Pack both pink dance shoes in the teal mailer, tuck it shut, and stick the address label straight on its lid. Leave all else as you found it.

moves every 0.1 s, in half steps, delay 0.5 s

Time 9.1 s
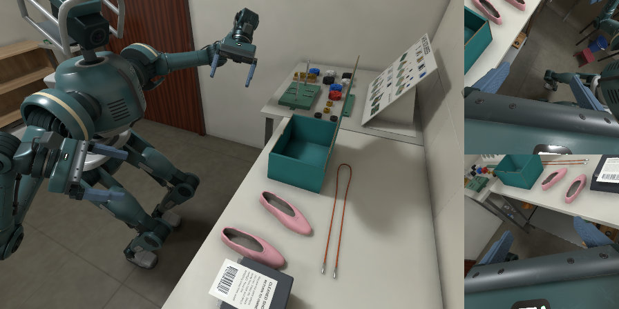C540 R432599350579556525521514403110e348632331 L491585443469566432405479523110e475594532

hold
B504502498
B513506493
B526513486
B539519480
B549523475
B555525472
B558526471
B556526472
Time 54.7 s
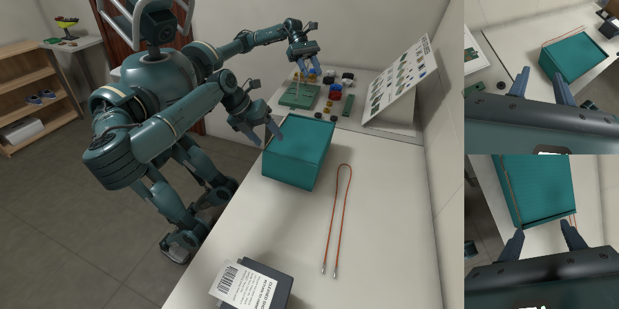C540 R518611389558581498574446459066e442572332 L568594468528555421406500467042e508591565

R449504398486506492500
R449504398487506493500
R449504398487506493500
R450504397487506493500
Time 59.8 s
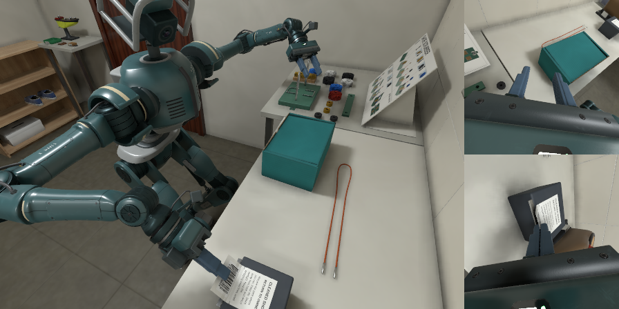C540 R488626304571561466556421474000e374593331 L568594468528555421406500467042e508591565

R473418513
R472430514
R484464507
hold
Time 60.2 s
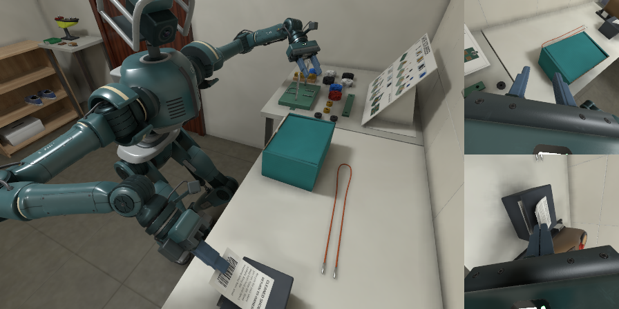C540 R488617304571561466556421474000e374592331 L568594468528555421406500467042e508591565

R501502499
hold
R513500521
R533500558
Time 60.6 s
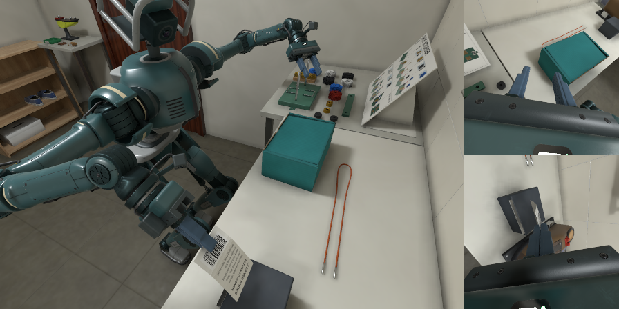C540 R483603306571561466556421474000e373592332 L568594469528555421406500467042e508591565

R548500585
R554500593499502499500
R554500593
R555500595e579468477
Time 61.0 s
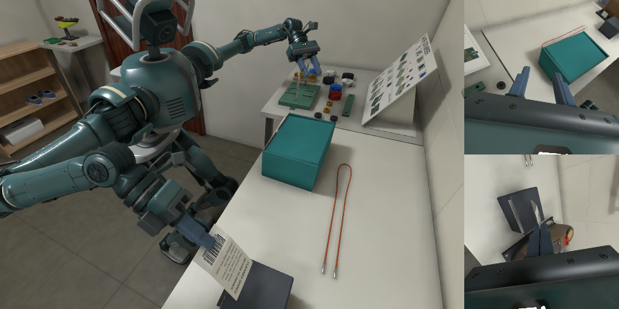C540 R484603306571561466556421474000e373592332 L568594468528555421406500467042e508591565

R555498595501500499500
R554498593
R552502595501502499500
R552500595
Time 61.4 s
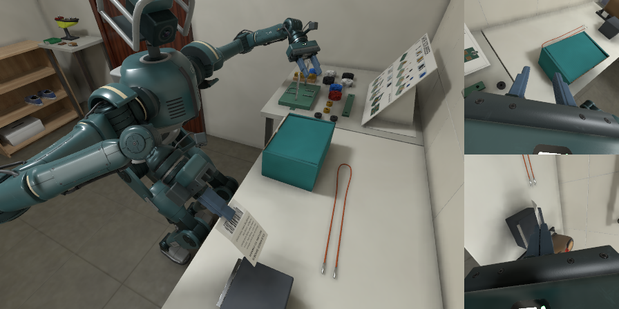C540 R493602323571561465555421474000e381589328 L568594468528555421406500467042e508591565

R552498595e616462511
R554500593500502500500e617458521
R554500593499502499500
R554500593
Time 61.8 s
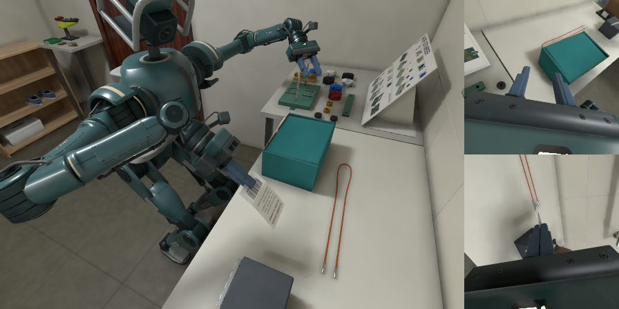C540 R505602343572560465554420474000e399583324 L568594468528555421406500467042e508591565

R554500593 L499506479503508500460
R552500595501502499500 L497516443510518501460
R552500595 L497526415514526503460
R554500593 L496528405517528503466e582512418
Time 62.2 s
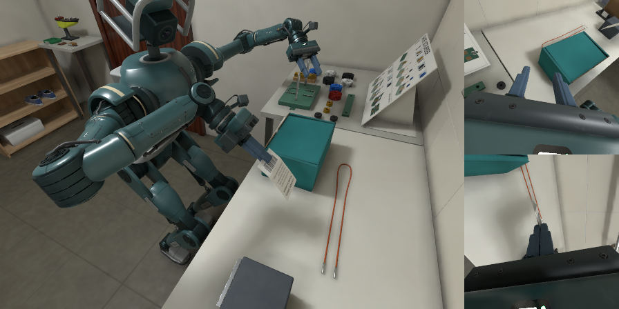C540 R517602365571559463553419473000e430573327 L568594468528555421406500467042e508591565

R554498593499500499500 L496526405518528501500e575504414
R552498595 L496526405518528501500
R552500595 L496528408517530503500
R552498592500502497500 L496526408517530503500
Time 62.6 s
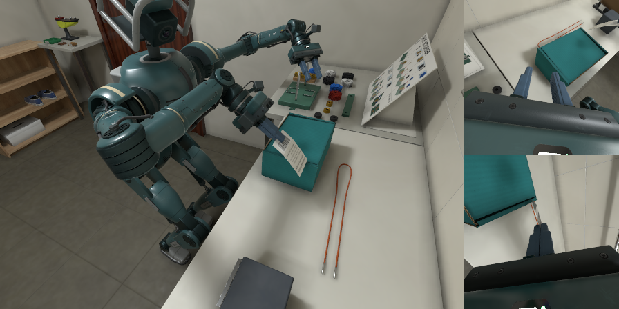C540 R528602384572559462552419473000e453569339 L568597458519560422403501477025e517594557

R541500572 L496520428513522501500
R520500537 L497510463507510501500
R503500508
hold
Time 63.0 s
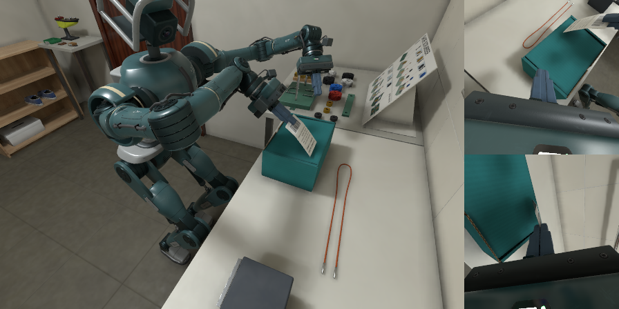C540 R538602401572558461551419473000e466568352 L567602441504569428400501496000e529595543

hold
hold
hold
R500500497
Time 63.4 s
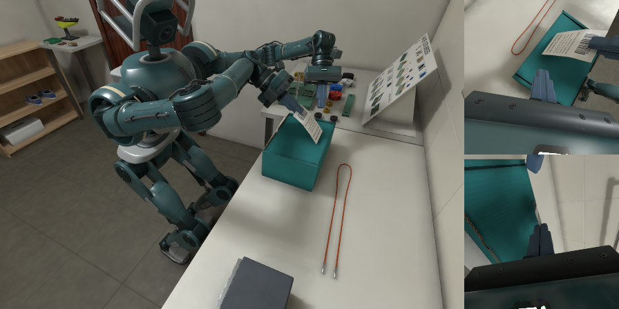C540 R545602413572557460550418473000e475567366 L566605429494574433400500509000e537595526

hold
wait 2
R494518503
R489536506 L499502496
R484544510 L493506479
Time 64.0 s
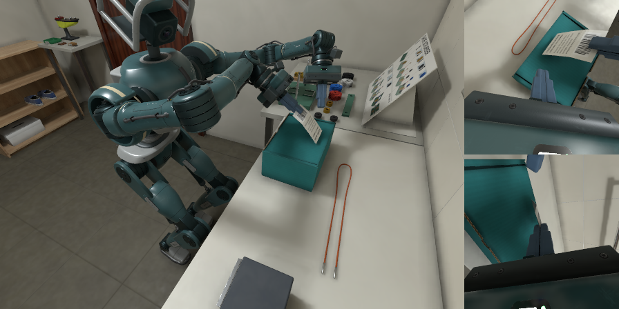C540 R545602413572557461550418473000e475567366 L566605429494574433400500509000e536594526

R480542511 L483512460
R480542511 L477516449
R483542509 L476516448
R489540506 L479514448
